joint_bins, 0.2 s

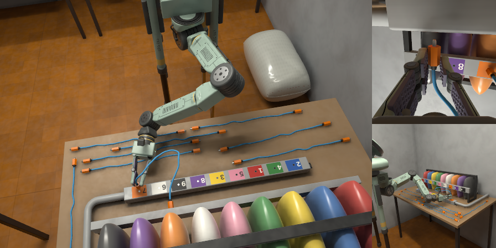R joints -18 104 121 122 2 -81 56, 786 -288 87, 95 -29 -11, 29 96 -2, 17. Torso joints 606. Base. Camera 1200 -120 1078, -53 4 -85, 16 99 -5

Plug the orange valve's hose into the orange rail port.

129 125 128 122 129 131 130 0 127 128 128 128
